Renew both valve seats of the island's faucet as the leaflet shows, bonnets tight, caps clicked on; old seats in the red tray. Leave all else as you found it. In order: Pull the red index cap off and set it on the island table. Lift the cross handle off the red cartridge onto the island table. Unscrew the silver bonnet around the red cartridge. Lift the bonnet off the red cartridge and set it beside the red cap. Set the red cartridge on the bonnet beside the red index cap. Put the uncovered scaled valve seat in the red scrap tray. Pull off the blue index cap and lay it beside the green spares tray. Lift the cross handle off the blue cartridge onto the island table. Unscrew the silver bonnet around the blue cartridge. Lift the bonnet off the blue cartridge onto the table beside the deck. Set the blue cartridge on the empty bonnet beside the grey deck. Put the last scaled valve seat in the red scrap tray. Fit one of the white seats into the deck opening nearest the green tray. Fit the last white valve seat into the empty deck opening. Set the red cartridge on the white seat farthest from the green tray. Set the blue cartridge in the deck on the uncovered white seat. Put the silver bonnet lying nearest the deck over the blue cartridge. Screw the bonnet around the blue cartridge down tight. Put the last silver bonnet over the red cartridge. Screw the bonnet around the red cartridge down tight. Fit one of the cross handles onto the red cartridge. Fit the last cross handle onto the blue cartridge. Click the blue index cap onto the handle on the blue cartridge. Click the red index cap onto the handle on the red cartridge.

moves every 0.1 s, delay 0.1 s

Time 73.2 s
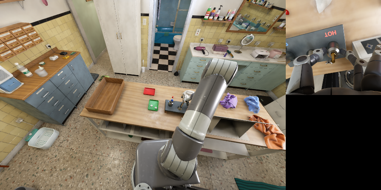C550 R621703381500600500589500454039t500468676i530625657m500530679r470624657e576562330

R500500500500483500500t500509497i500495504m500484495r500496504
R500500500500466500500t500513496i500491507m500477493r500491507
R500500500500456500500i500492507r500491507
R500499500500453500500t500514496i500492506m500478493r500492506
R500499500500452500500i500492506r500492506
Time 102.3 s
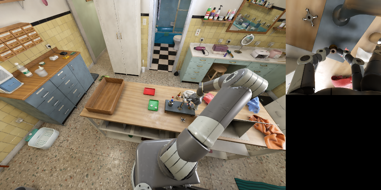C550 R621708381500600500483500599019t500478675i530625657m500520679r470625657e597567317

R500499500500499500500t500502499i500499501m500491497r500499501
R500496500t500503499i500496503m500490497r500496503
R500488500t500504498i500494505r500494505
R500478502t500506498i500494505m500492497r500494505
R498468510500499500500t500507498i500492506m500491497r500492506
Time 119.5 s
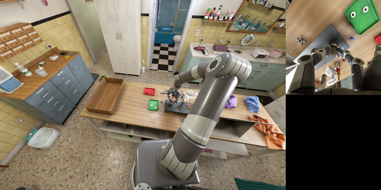C550 R572694391500600500443500582019t500477676i530624657m500519678r470624657e575554322

R500495500t500512496i500490508m500481492r500492506
R500492500t500506498i500493505m500488496r500492506
R500486500i500495504r500492506
R500480499r500492505
R498476495t500509497m500485494r500492505
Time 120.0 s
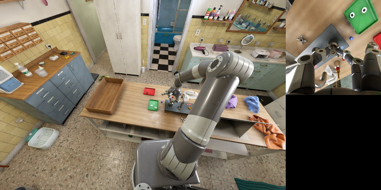C551 R572691391500600500443500582018t500477675i530608670m500519678r470612667e574552320

R496476490t500511496m500482493r500492505
R491485477t500513495i500499500m500480491r500492504
R486496466500500500500t500514495m500477490r500494503
R484508459t500516494i500498501m500475489r500496502
R483517458t500517494i500494503m500474488r500496502
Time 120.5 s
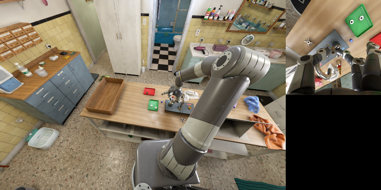C550 R568682381500600500443500582017t500478675i530607671m500518678r470600674e570543311

R484525460r500496502
R485530464i500494503e498502504
R487535467i500495503r500498501e499507512
R489538471i500495502r500498500e496512521
R491541477e492517529
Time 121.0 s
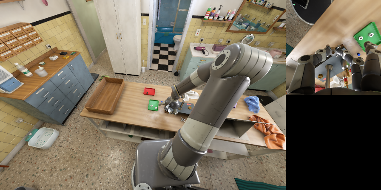C550 R559696360500600500443500582017t500478675i530600674m500518678r470596676e567541311

R492543482e487522536
R495541488i500498501e484524536
R497536493e482524533
R499527497e484520526
R500519499e488515518
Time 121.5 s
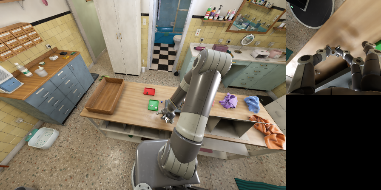C550 R556719351499600500443500582017t500478675i530595676m500518678r470594676e561554329

R500512500e492510511
R500507500e495506506
Re497502503
hold
hold
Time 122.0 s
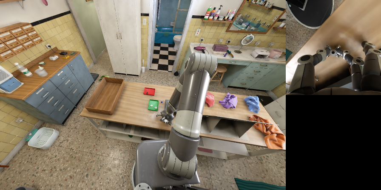C550 R556726351500600500443500582017t500478675i530595676m500518678r470594676e557559335

hold
Rt500512495m500480491
Rt500504499m500493498
Rt500499500m500501500
Rt500498500m500502500
Rt500497500m500503500
R500499500t500496500m500504500
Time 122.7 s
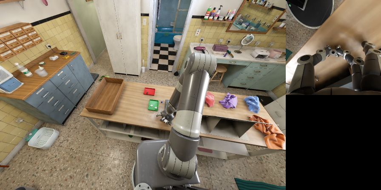C550 R556726351500600500443500582021t500476676i530595676m500520678r470594676e557559335

R500490500t500487500i500515492m500514500r500514493
R500480499t500486500i500517491m500515500r500520489
R501472499t500489500i500517490
R500466501500502500500t500495500i500515489m500505500r500517488
R501459504500508500500i500513490
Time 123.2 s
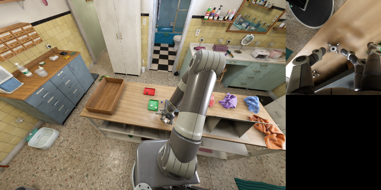C550 R556718351500600500443500582049t500463676i530610668m500535678r470611667e560552328

R503454508499513500500i500510492r500509493
R506453514499518500500i500506495r500505496
R508456521500523501500e504482468
R511461528500527501500
R514466533499529501500r500501499
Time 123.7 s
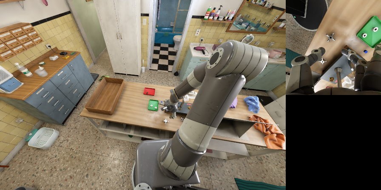C550 R558693357501600501468499595051t500462676i530624658m500536678r470624658e562538308

R515473539499529501500
R516482544500529500500
R518494545500528500500
R517506543500526500500
R514520536500522500500
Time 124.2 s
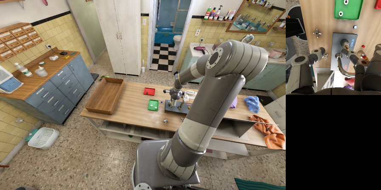C550 R567681378500600500523500597051t500462676i530624657m500536678r470625657e562540311

R511531527501517500500
R506536515501511499500
R502535506501506499500
R500528501
R500521499
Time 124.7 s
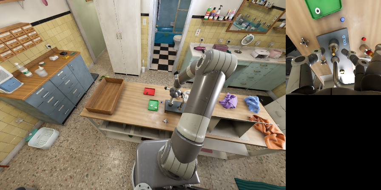C550 R572697391500600499550501586051t500462676i530624657m500536678r470625657e565553327

R500513499
R500507499501500500500e504504501
R500503500e504502499
hold
R500500500
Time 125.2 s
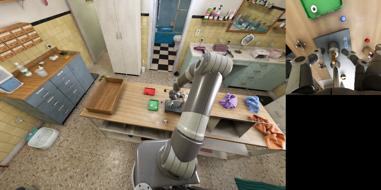C550 R572703391500600500551500586051t500462676i530624657m500536678r470625657e566557330

hold
hold
Rt500504500m500495500
Rt500512500m500488500
Rm500488500
R500500500500499500500t500503500m500495499r500499501
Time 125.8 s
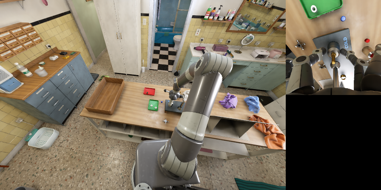C550 R572703391500600500551500586039t500468676i530624657m500530679r470625657e566556330

Rt500506498i500495504m500488496r500495504
Rt500513495i500493506m500477491r500493506
R500500500500499500500t500517494i500493506m500472489r500492506
R500499500500497500500i500492506r500492506
R500499500500495500500t500519494i500492506m500470489r500492506
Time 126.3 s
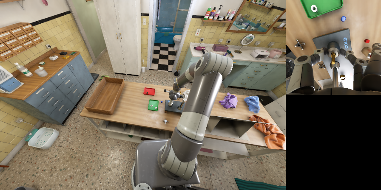C550 R572703391500600500549500587035t500470675i530618663m500528678r470617663e567557330

R500499500500490500500i500492506r500492505
R500499500500474500500i500492505r500492505
R500499500500457500500i500492505r500492505
R500499500500450500500i500493504r500492505
R500499500500449500500i500493504r500492504
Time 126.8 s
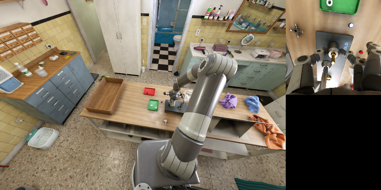C550 R572703391500600500501500600034t500470675i530606671m500528678r470605671e570557329

R500499500500449500500i500494503r500491504
R500499500500449500500
R500499500500450500500i500496502r500496502e520507494
R500499500500450500500
R500499500500450500500i500496501m500471489
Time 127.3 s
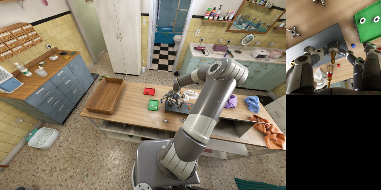C550 R572703391500600500417500556034t500470675i530598675m500528678r470596675e580560325

R500499500500450500500
R500499500500450500500
R500499500500450500500
R500499500500450500500
R500499500500453500500
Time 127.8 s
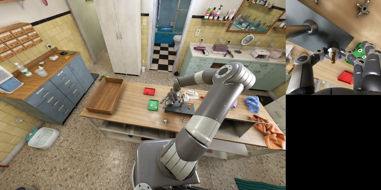C550 R572703391500600500407500462034t500470675i530595676m500528678r470595676e588564323

R500499500500471500500
hold
hold
hold
R500499500500500500500
Rt500514496m500478493
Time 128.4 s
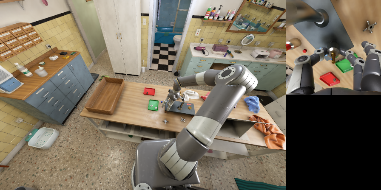C550 R572703391500600500426500433034t500470675i530595676m500528678r470595676e591566322

Rt500505499m500492498
R500499499500501500500t500499500m500501500
R500500499500503500500t500498500m500502500
R500500500500508500500t500497500m500503500
R500500500500524500500t500496500m500504500e497498501
R499500500500539500500t500495500i500513493m500505500r500514493
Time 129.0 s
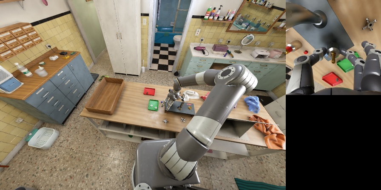C550 R572703391500600500419500441041t500467676i530595676m500531678r470595676e591566322

R499500499500546500500i500520489r500517491
R500500499499547500500t500498500m500502500r500520488
R500499500500547500500i500517489r500517488
R500500500500547500500i500511492r500513490
R500500500500547500500i500508493e488495504
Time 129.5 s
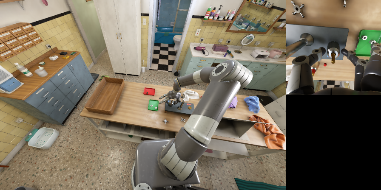C550 R572703391500600500404500526049t500463676i530619662m500535678r470619662e584562324

R500499500500547500500i500503497r500504497
R500500500500546500500i500505496
R500500500500546500500i500505496r500501499
R500499500500547500500i500504496
R500500499500547500500
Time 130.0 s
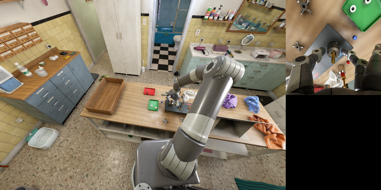C550 R572703391500600500462500593049t500463676i530624657m500535678r470624657e576559326

R500500500500546500500i500501499e486497505
R499499500500546500500
R500500500500547500500i500505496
R500500500500543500500
R500500500500526500500i500502498
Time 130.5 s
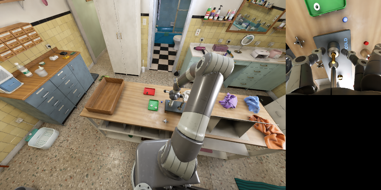C550 R572703391500600500550500586049t500463676i530624658m500535678r470625657e567557329

hold
R500500500500501500500
hold
hold
R500500499500499500500t500504500m500495500
Rt500505500m500494500
